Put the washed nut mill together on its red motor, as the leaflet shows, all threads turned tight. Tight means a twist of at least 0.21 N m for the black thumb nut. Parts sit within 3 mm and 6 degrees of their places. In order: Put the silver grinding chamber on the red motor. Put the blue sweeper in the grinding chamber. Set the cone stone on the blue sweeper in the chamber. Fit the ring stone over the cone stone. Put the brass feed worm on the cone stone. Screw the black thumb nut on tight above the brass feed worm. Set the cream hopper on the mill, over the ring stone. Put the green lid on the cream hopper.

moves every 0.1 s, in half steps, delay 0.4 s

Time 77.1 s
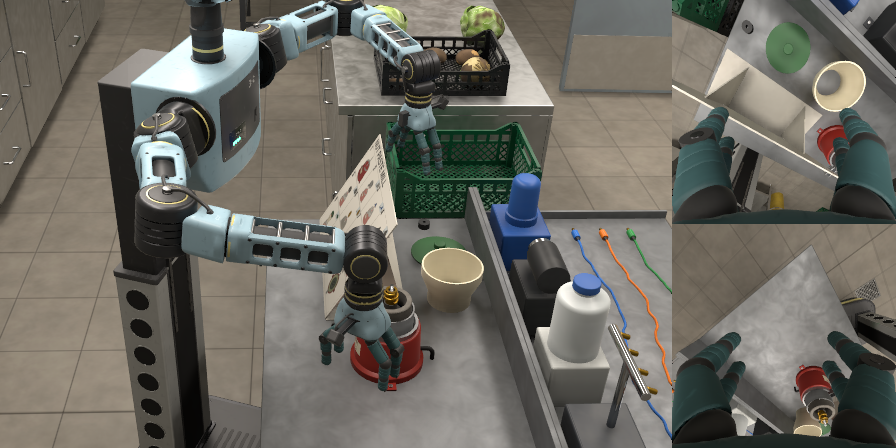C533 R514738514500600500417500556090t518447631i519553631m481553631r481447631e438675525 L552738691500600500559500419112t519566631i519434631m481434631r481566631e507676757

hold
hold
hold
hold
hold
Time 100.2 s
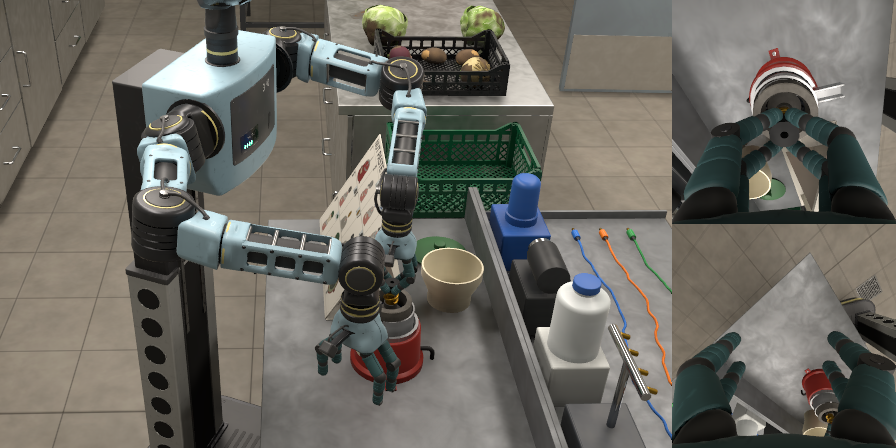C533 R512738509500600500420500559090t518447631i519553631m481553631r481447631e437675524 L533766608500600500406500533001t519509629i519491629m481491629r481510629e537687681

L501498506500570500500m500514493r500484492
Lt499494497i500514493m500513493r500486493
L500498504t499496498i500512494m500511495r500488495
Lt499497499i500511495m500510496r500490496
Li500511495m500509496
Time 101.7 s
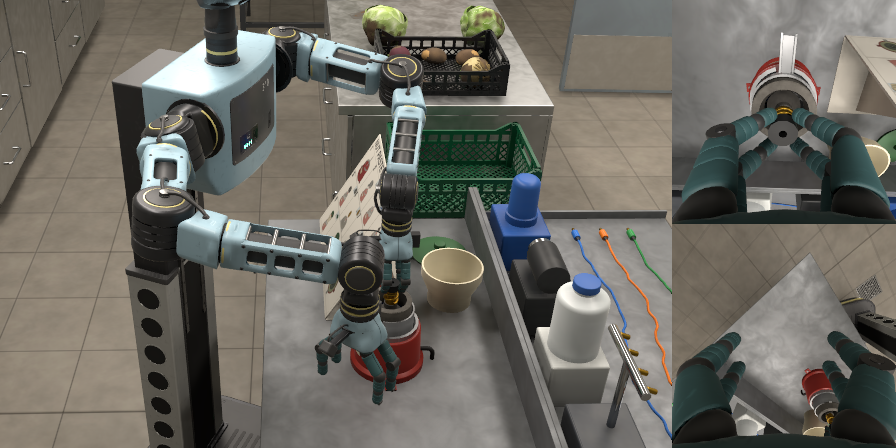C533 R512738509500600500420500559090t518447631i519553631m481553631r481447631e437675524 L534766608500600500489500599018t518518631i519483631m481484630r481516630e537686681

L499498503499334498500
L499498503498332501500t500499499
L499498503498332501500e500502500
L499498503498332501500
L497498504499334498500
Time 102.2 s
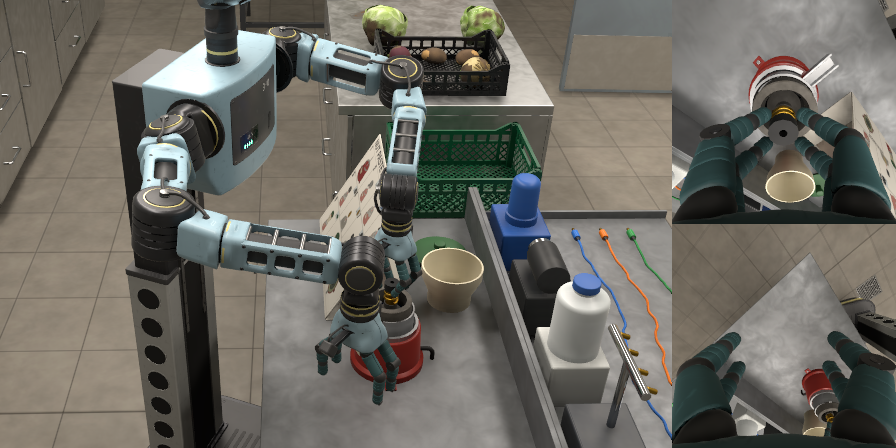C533 R512738509500600500420500559090t518447631i519553631m481553631r481447631e437675524 L533766608500600501418500557025t518521632i519479631m481480631r481520631e537687681

L499498503499334498500
L497500504500334500500
L499500503500332500500
L499500503500332500500
L499500503500332500500e499498498
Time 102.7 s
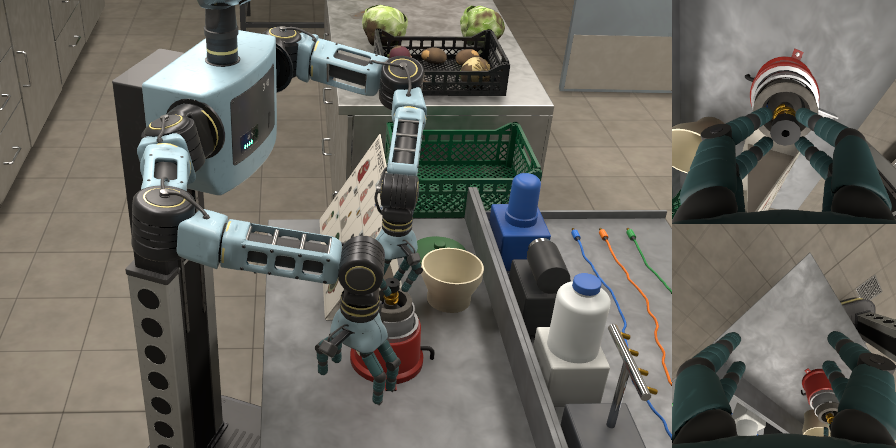C533 R512738509500600500420500559090t518447631i519553631m481553631r481447631e437675524 L534766608500600500412500452023t518520631i519480631m481480631r481520631e537687681

L496498502500332500500
L496498502499332498500
L496498502500332500500
L499498503500334500500
L499500503498334501500
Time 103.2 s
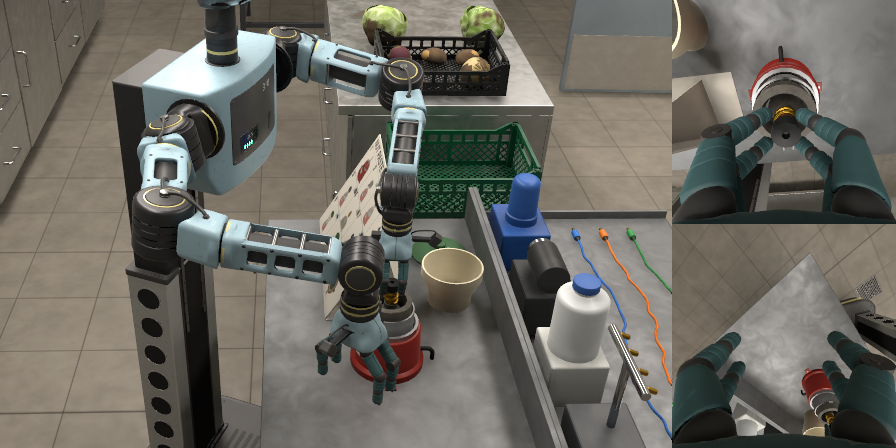C533 R512738509500600500420500559090t518447631i519553631m481553631r481447631e437675524 L534766608500600500504500400023t518520631i519480631m481480631r481520631e537688682

L499500503500334500500
L499500503500332500500
L499498503500332500500
L499498503500332500500
L497498504499332498500
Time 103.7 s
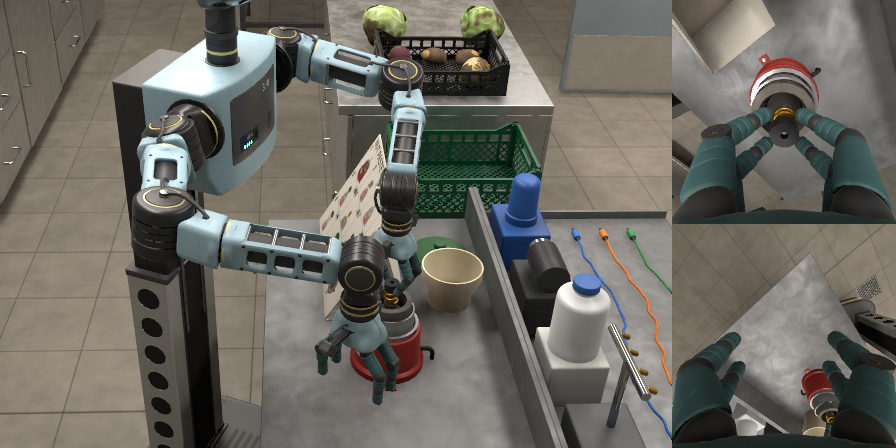C533 R512738509500600500420500559090t518447631i519553631m481553631r481447631e437675524 L533766608500600500591500459023t518520631i519480631m481480631r481520631e537688682

L497498504500340500500
L497500504500382500500
L499500503500430500500
hold
hold
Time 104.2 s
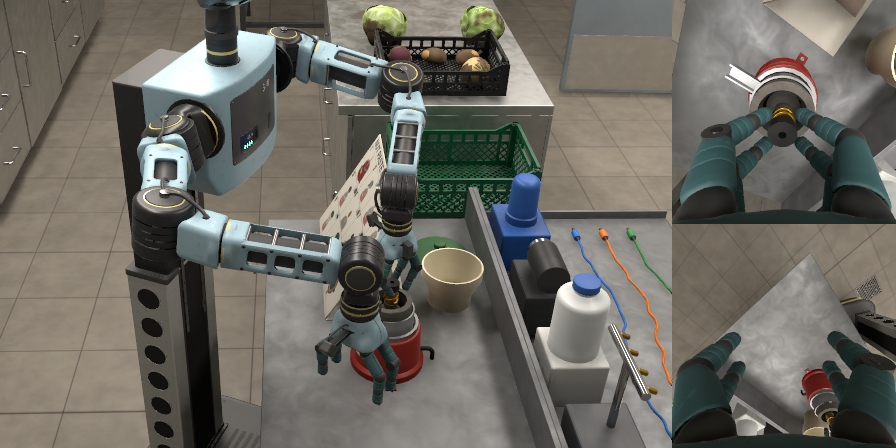C533 R512738509500600500420500559090t518447631i519553631m481553631r481447631e437675524 L534766608500600500577500564023t518520631i519480631m481480631r481520631e537690682

hold
hold
L497498504498504501500t500496500i500505500m500504500r500494500
L497498504498508501500
L499498503500516500500i500505500m500504501
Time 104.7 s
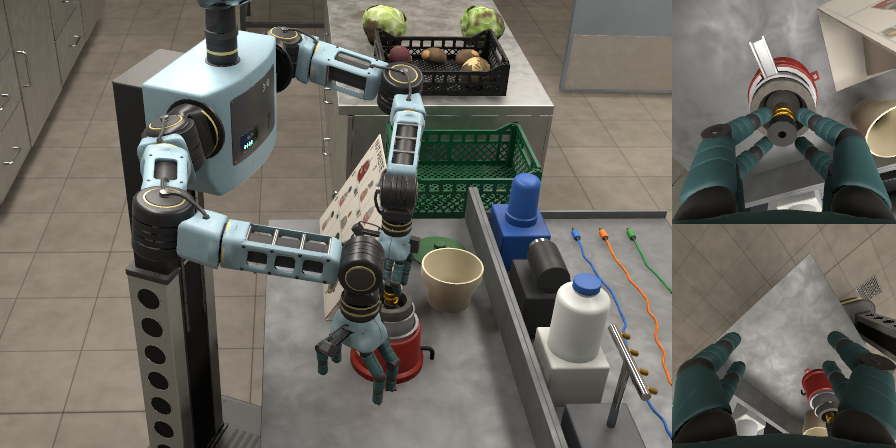C533 R512738509500600500420500559090t518447631i519553631m481553631r481447631e437675524 L534766608500600501535499594023t518520631i519480631m481480631r481520631e537691682

L499498503500530500500t500496501i500505500m500504501r500495500
L499498503499570498500t500498500i500501500m500502500r500499500
L499500503500610500500t500493497i500513495m500512495r500487495
L500500504500642500500t500485492i500526486m500525486r500475486
L498500505500658500500t500484491i500528484m500527485r500473484
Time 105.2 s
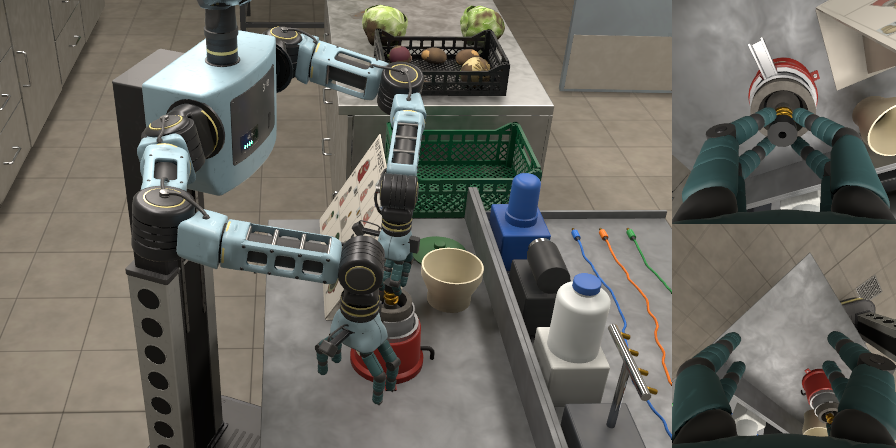C533 R512738509500600500420500559090t518447631i519553631m481553631r481447631e437675524 L533766608500600500541500591014t518515631i519485631m481484631r481515631e537691682

L498498505500664500500t500488494i500524487m500523488r500477487
L498496505499666498500t500488494i500525485m500524486r500476486
L498496505499666498500t499486493i500527483m500525484r500474484
L499496507499666498500m500525484
L501496506500666500500i500525484m500524485e499490494
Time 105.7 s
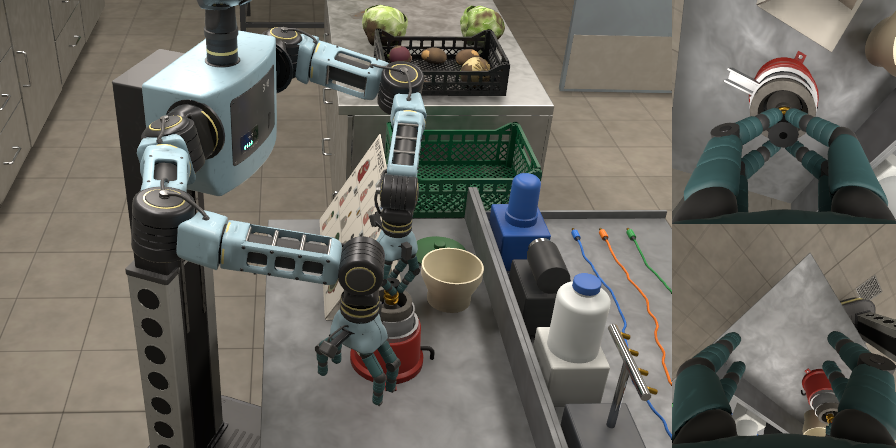C533 R512738509500600500420500559090t518447631i519553631m481553631r481447631e437675524 L533766608500600500592500538001t519508628i519491629m481490629r481508629e537690682

L501496506502666499500t499488494i500524485m500524486r500475485
L501496506502668499500t499490496i500522487m500522488r500477487
L501496506499668498500t499492496i500521488m500520489r500479488
L502496504499668498500t498493497i500519490m500517491r500480490
L502496504499666498500t498495498i500516492m500515493r500482492
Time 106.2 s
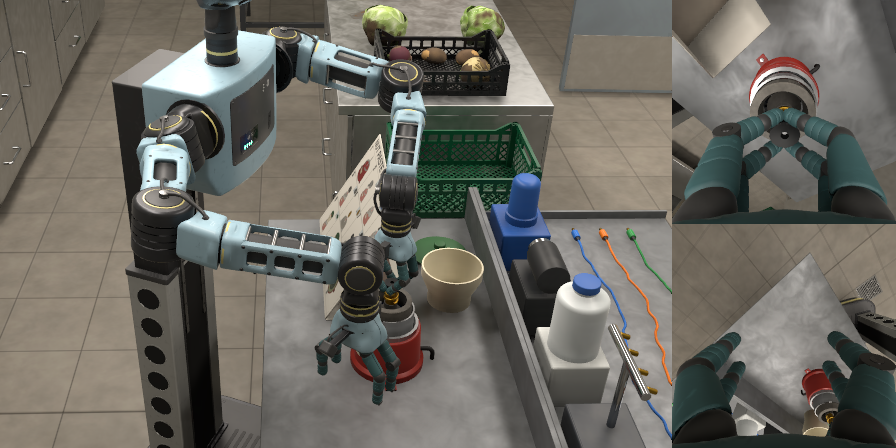C533 R512738509500600500420500559090t518447631i519553631m481553631r481447631e437675524 L533766608500600500576500435000t520506627i519493629m481492628r481508629e537689682

L500496504500666500500t498496499i500514494m500512494r500484493
L500496504500666500500t498497499i500512495m500510495r500486494
L499498503500668500500t498499500i500509496m500507497r500489495
L497498504499668498500t498501500i500506497m500504498r500492497
L497498504499668498500t499502501i500503498m500502499r500494498
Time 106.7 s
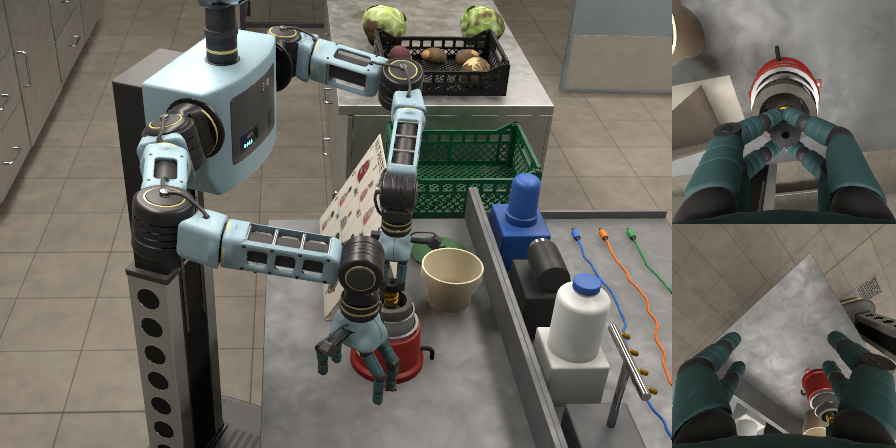C533 R512738509500600500420500559090t518447631i519553631m481553631r481447631e437675524 L533766608500600500465500406000t520506628i519493629m481492629r481509630e537688682

L498498505500666500500t499503501i500502499m500501500r500496499
L498498505502666499500i500501499m500500499r500497499
L498498505502666499500t498503501m500499500
L497498506500668500500i500501500r500498500
L497498506500668500500i500502499m500501500r500497499
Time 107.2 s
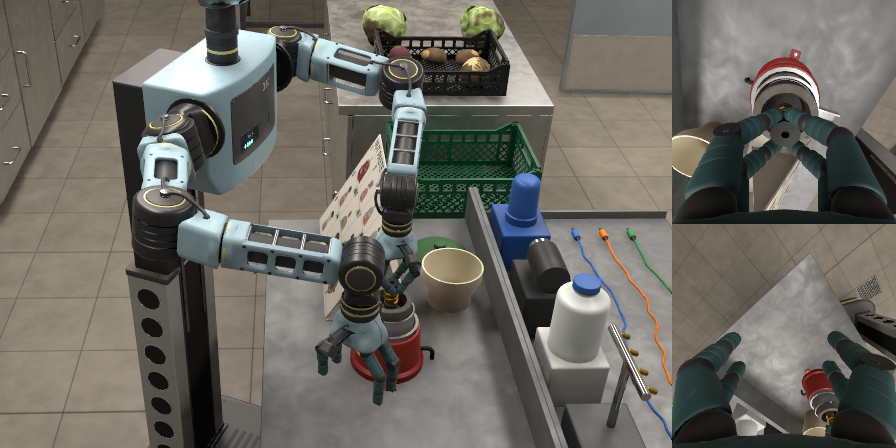C533 R512738509500600500420500559090t518447631i519553631m481553631r481447631e437675524 L534766608500600500402500479000t520508629i519491630m481491630r481510630e537687681

L499500507500668500500t499502501i500504498m500503499r500495498
L499500507500658500500i500504498
L499500507500618500500i500504499r500496499
Lt499503501i500503499m500502499r500497499
Lr500498499
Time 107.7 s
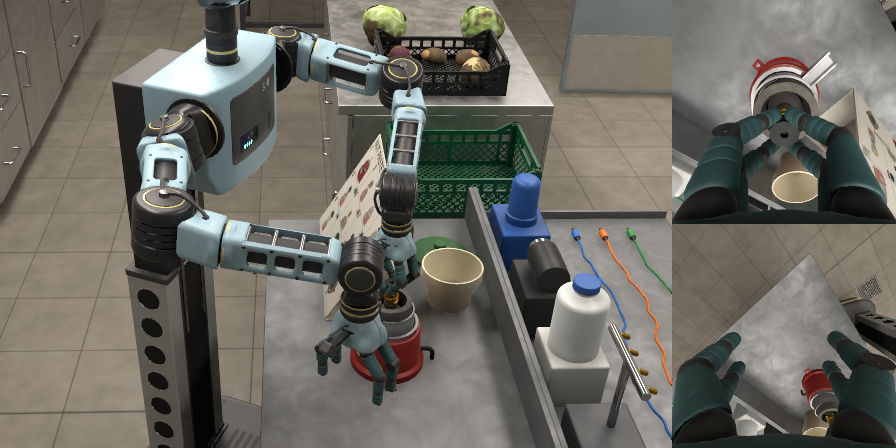C533 R512738509500600500420500559090t518447631i519553631m481553631r481447631e437675524 L533766608500600500437500578002t520508629i519490630m481489630r481510630e537687681

Lt499505502i500502500m500501500r500499500
Li500501500m500501500
Lm500500501
Lt499503501r500501500
L500500504500496500500t499503500i500500499m500498500r500503500
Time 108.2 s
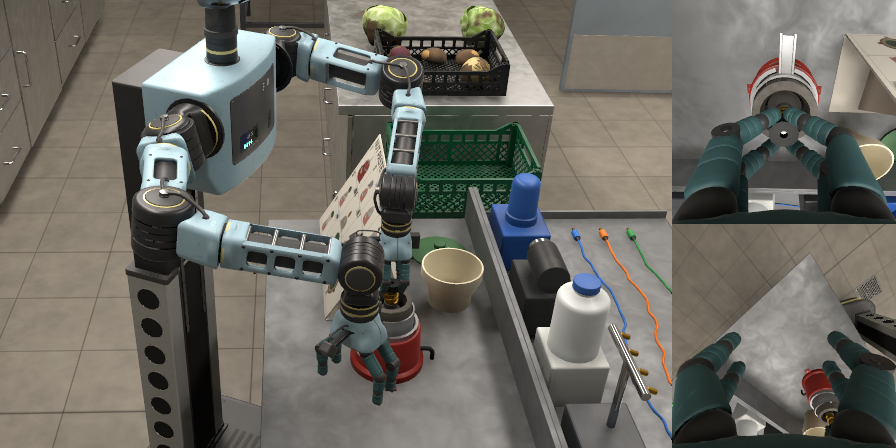C533 R512738509500600500420500559090t518447631i519553631m481553631r481447631e437675524 L533766608500600500494500600001t520507628i519490630m481489630r481509630e537687681

L499500503500492500500t499506501i500496500m500495500r500508501
L499500503500486500500t500507501i500493500m500493500r500510501
L499498503500472500500i500493500m500493500r500510500
L499498503500434500500t500504500i500493500m500495500r500506500
L499498503500392500500t500502500i500496500e499496494
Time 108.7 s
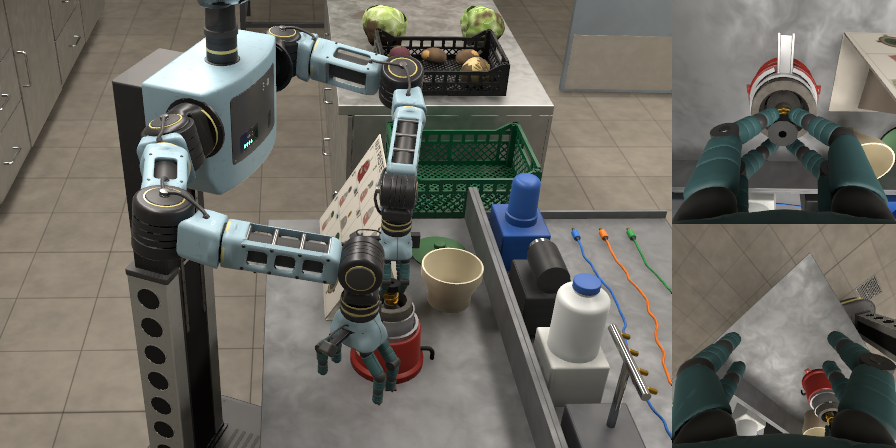C533 R512738509500600500420500559090t518447631i519553631m481553631r481447631e437675524 L533766608500600500495500600010t519513630i519487631m481487631r481510630e537687681

L499498503500358500500i500499500m500499500
L499498503500342500500
L497500504500336500500
L497500504500334500500
L497500504499334498500
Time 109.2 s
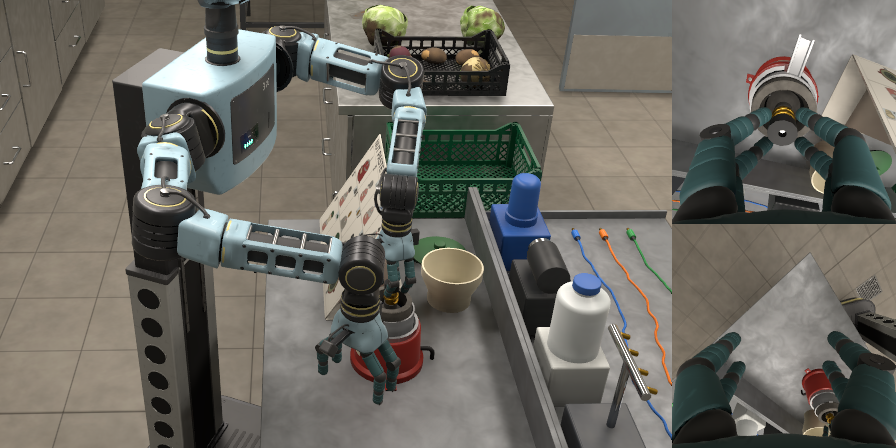C533 R512738509500600500420500559090t518447631i519553631m481553631r481447631e437675524 L534766608500600500449500586025t519520631i519479631m481480631r481520631e537686681

L499498503499332498500
L499498503499332498500
L499498503497332499500
L499498503498334501500
L497500504498334501500
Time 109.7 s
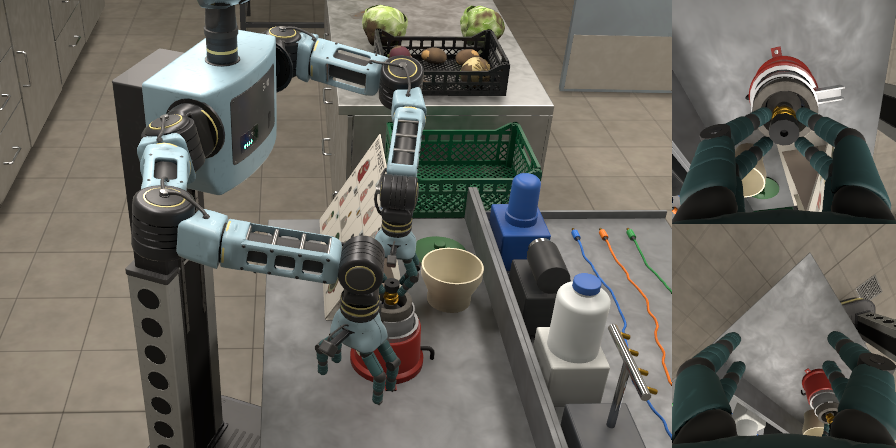C533 R512738509500600500420500559090t518447631i519553631m481553631r481447631e437675524 L533766608500600500400500505024t519520631i519479631m481480631r481520631e537687681

L497500504500334500500e499498498
L497500504500332500500
L499498503500332500500
L499498503500332500500
L499498503500332500500
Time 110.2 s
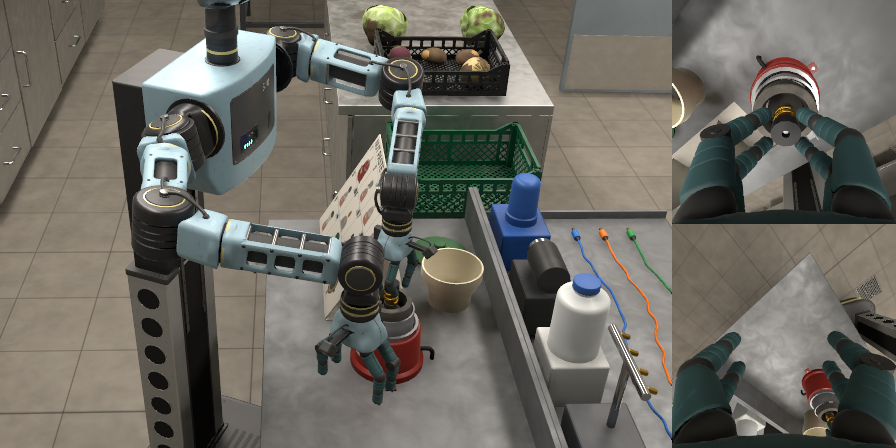C533 R512738509500600500420500559090t518447631i519553631m481553631r481447631e437675524 L534766608500600500461500408024t519520631i519480631m481480631r481520631e537688682

L499500503500332500500
L499500503500334500500
L499500503500334500500
L498498501500334500500
L496498502500332500500
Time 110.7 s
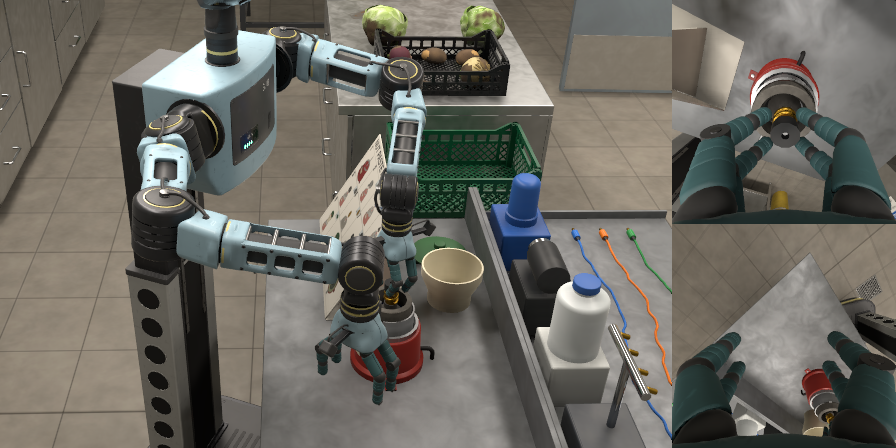C533 R512738509500600500420500559090t518447631i519553631m481553631r481447631e437675524 L534766608500600500556500417024t519520631i519480631m481480631r481520631e537688682

L497498504500332500500
L497500504500332500500
L499500503499332498500
L499500503499342498500
L499498503499382498500
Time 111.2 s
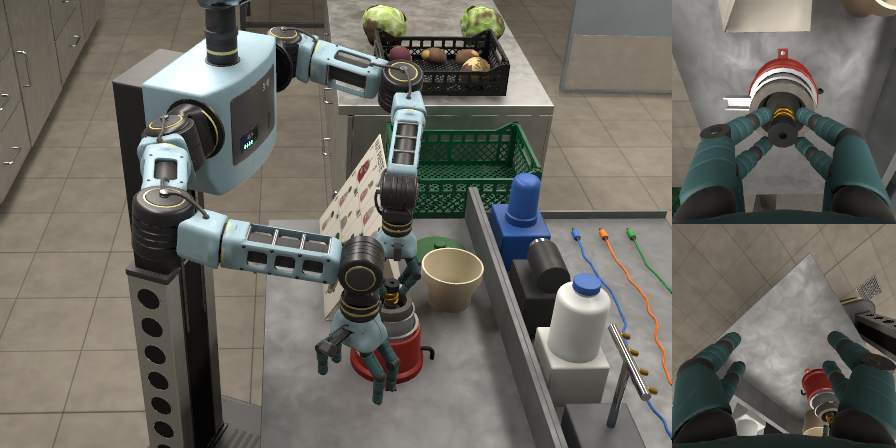C533 R512738509500600500420500559090t518447631i519553631m481553631r481447631e437675524 L534766608500600500599500513024t519520631i519480631m481480631r481520631e537689682

L497498504498430501500
hold
hold
hold
hold
